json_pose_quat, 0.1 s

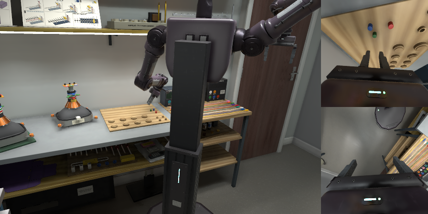R 287 -362 505, 0 0 -100, 19 98 0, 110. L 442 446 85, -27 42 -87, -85 -52 1, 27. Base. Camera -1006 -219 661, 87 34 -36, 38 -93 3
{"right": {"position": [0.287, -0.362, 0.505], "rotation": [0.002, 0.097, 0.995, 0.001], "gripper": 0.110}, "left": {"position": [0.442, 0.446, 0.085], "rotation": [0.123, -0.842, 0.473, 0.227], "gripper": 0.027}, "base": [0.000, 0.000, 0.000]}

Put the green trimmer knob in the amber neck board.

{"right": {"rotation": [0.002, 0.097, 0.995, 0.000]}, "left": {"position": [0.454, 0.430, 0.065], "rotation": [0.122, -0.852, 0.456, 0.226]}}
